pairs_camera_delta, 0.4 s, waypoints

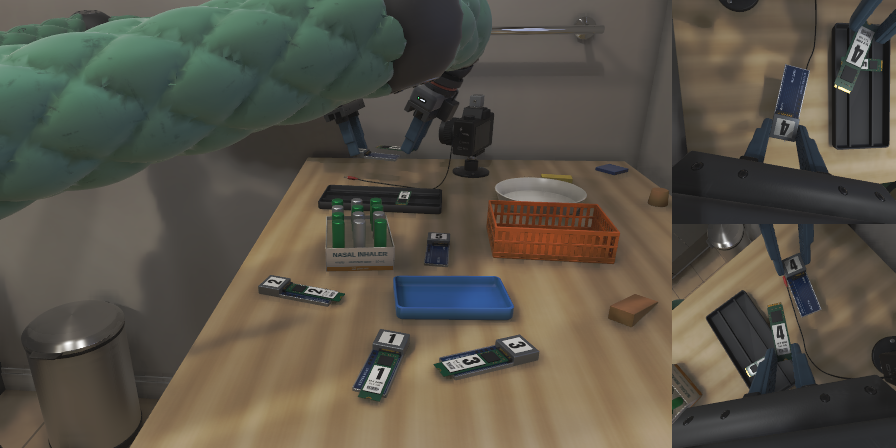R 144 -152 1073, -33 77 55, 54 -32 78, 21. L 46 -163 1189, 33 92 22, -40 35 -85, 34. Base. Camera 359, -2 -93 -37

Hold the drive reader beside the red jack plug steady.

R: position x=-22 y=+2 z=+47 rotation rx=-0.1 ry=+0.4 rz=+0.2 grip=-21 | L: position x=-15 y=+6 z=-8 rotation rx=+0.1 ry=+8.5 rz=+3.3 grip=-34 | base forward=+0 left=+0 turn_left=+0.0
